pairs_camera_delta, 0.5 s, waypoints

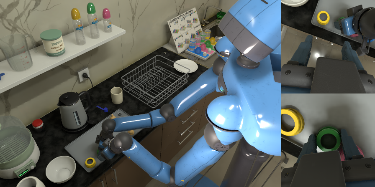R -222 324 1342, -28 71 65, 5 -66 75, 55. L -169 284 1143, -44 40 80, 54 -60 59, 67. Base. Camera 1152, -1 -75 -66

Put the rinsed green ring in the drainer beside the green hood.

R: position x=+8 y=-48 z=-7 rotation rx=+0.0 ry=+0.0 rz=+0.0 grip=-11 | L: position x=+14 y=-16 z=+43 rotation rx=-2.3 ry=+1.6 rz=-1.8 | base forward=+0 left=+0 turn_left=+0.0
